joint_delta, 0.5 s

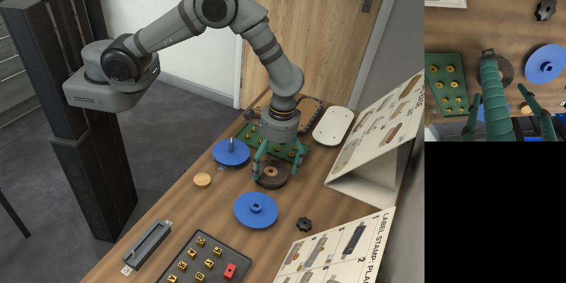R joints 37 -39 49 95 -12 42 -34, 589 -81 46, 0 -1 -100, 43 -90 1, 119. Torso joints 810. Base. Camera 598 -765 746, -20 72 -67, 96 26 -1

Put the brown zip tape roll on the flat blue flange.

R503497536501514452513473 B500500500
